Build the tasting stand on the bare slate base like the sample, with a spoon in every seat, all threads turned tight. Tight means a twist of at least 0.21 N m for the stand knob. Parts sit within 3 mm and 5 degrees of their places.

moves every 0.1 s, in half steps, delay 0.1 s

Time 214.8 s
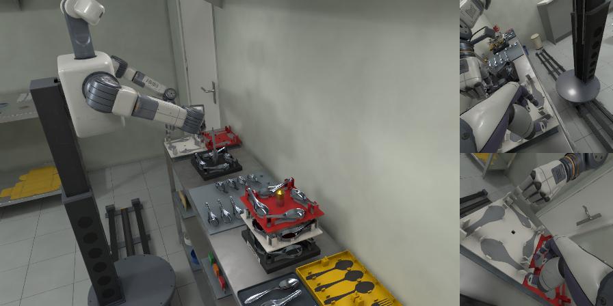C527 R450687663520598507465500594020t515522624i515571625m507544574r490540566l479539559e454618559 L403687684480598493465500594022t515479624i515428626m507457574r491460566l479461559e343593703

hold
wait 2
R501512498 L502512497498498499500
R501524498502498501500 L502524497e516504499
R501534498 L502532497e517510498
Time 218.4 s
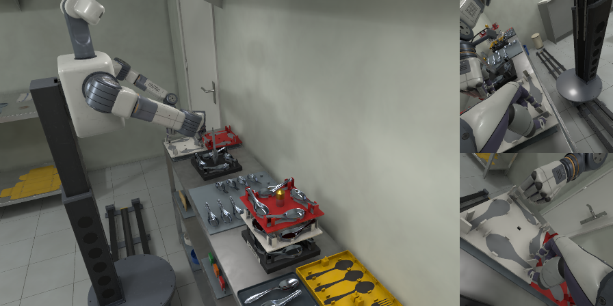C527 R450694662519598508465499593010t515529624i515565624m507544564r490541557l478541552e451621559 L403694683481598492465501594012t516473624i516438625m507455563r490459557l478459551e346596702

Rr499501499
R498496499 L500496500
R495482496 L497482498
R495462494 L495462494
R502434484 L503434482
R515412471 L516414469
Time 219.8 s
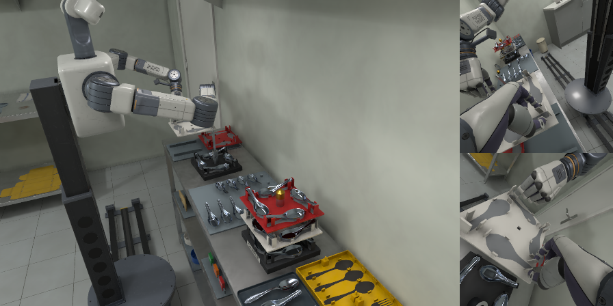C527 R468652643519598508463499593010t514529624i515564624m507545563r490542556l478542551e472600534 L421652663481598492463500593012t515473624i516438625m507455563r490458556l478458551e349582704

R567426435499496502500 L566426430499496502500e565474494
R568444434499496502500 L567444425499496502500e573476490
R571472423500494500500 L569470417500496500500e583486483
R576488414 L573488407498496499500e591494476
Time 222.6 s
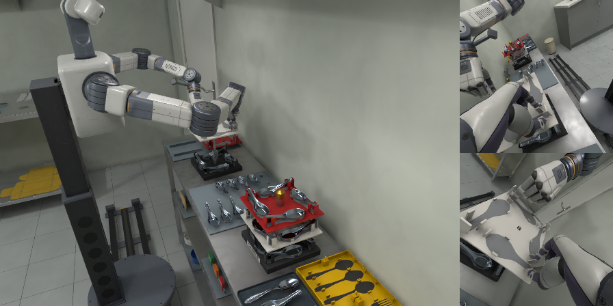C527 R496649612519598510459499591010t515529624i515564624m507545563r490543555l478542550e473599510 L447648630481598491458500591012t515473624i515438625m507455563r490457556l478458551e380583696

R499510502 L500510500
R499512502 L500512497
R499512502 L501512498
R498510499 L500510500
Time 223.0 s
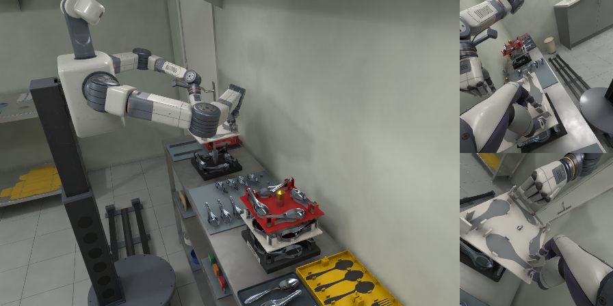C527 R496651612519598510459499591010t515529624i515564624m507545563r490543555l478542550e473600510 L447651630481598491458500591012t515473624i515438625m507455563r490457556l478458551e380583696

R498506499 L500506500
hold
hold
R500500500 L500500500
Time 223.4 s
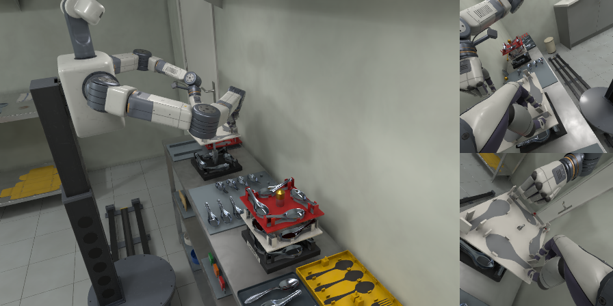C527 R496653612519598510459499591010t515529624i515564624m507545563r490543555l478542550e473601510 L447652630481598491458500591012t515473624i515438625m507455563r490457556l478458551e380584696

R500516500 L500516500
R500536500 L501536498
R497560500 L500560500
R499574502 L500574500e510532490
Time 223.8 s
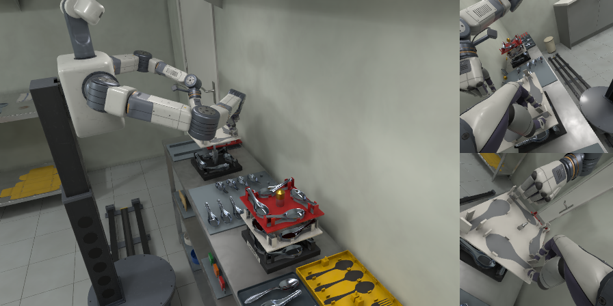C527 R496659612519598510459499591010t515529624i515564624m507545563r490543555l478542550e472604511 L447659630481598491458500591012t515473624i515438625m507455563r490457556l478458551e381588695

R499582502 L500582500
R500578500 L500578500
R498564499 L500564500
R497544500e494514508 L500544500501500498500
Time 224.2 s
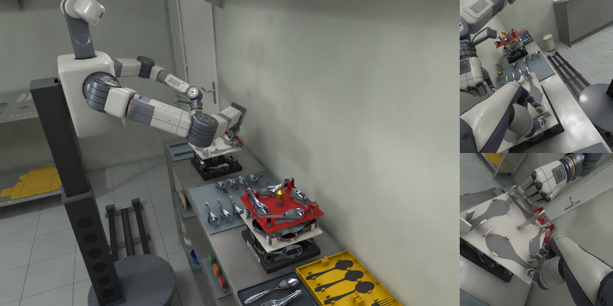C527 R496673612519598510459499591010t515529624i515564624m507545563r490543555l478542550e470610512 L447672630481598491458500591011t515473624i515438625m507455563r490457556l478458551e382594693

R498522499 L500522500
hold
R498502499
hold
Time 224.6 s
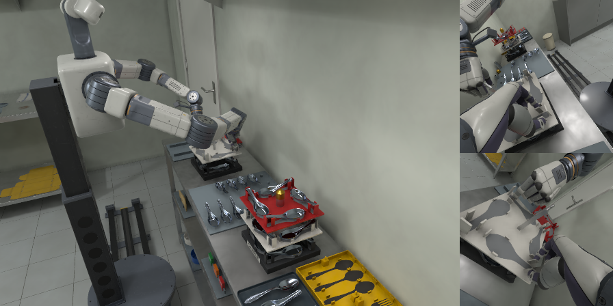C527 R496677612519598510459499591010t515529624i515564624m507545563r490543555l478542550e469612513 L447676630482598492458500591011t515473624i515438625m507455563r490457556l478458551e383597692

L501502498
Rt501509498i501493498 Lt501490498i501508498
Rt501500500i500500501 Lt499500500i500500501
Rt500498500i500502500 Lt500502500i500498500
Rt500496500i500503500 Lt500504500i500496500
Lt500504500i500493499m500500502r500501502l500501501
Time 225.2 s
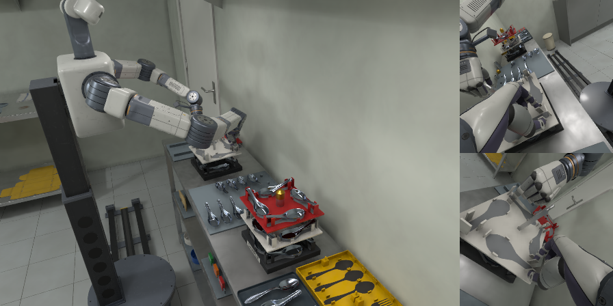C527 R495677612519598510459499591013t514527624i515566625m507545563r490543555l478542550e469612514 L447676630482598492458500591014t515475625i515436626m507455563r490457556l478458551e383597692

Lm500503504r500500504l501502505
Rt501498500i500501500m500499505r500499502l500499501 Lt499500500m499501509r500501503l500502504
R500500500i500501500m500499506r500498506l501498505 Lt500499500m499501507r500502506l501502504
Ri500502500m499500507r500499505l501499504 Lm500499506l500501504
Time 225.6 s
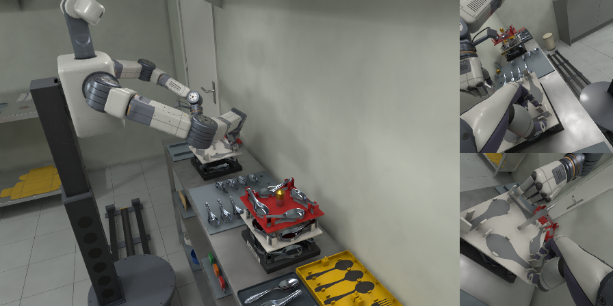C527 R496677612519598510459499591017t515524624i515568625m507544565r490542556l478541551e469612514 L448677630482598492458500591020t515478624i515430625m506457569r490458560l478460554e383597692

R500500500m499500506r500499507l501499506 L500498500m500500502r500500503
R500488500m500500505 L500488500m500500502r500500502l500500503
R500472500r500499504l501499504 L500470500m500500502r500500502
R504458495499504502500m500500502r500500502l500500502 L497452508500496500500e489468514
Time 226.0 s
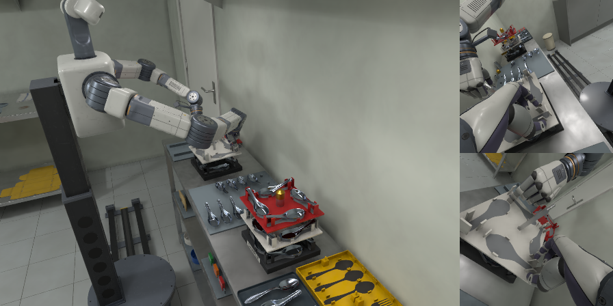C527 R495677612519598510459499591018t515524624i515570625m506543572r490541564l478539557e469612513 L447676630482598492458500591019t515477624i515429625m506457572r490459564l478461558e383597692

R508452486498514503500 L494438518501486498500m500499501e472456524
R518460473498528506500r500500501l500500501 L486436537502468497500r500500501e446452534
R526478462498542509500 L479442554504450495500e420444542
R534496448497556513500 L470450575506432495500
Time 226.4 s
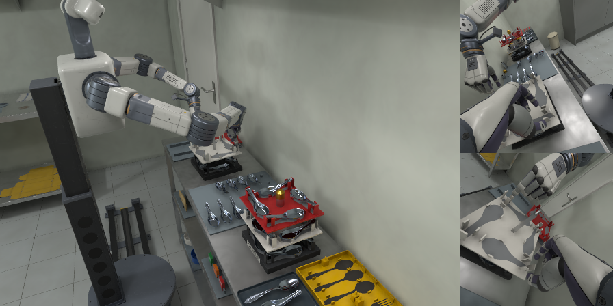C527 R497669610518598507467499594018t515523624i515570625m506543574r490541566l478539559e471607510 L447665633484598491450500587019t515477624i515429625m506457574r490459565l478461559e378589696

R540506438498568516500 L467448586508422493500
R549510429499576517500 L464444593508414493500
R550512425502578517500 L465444589508414493500e380470519
R551512423504580518500 L466444590508414496500e389490511
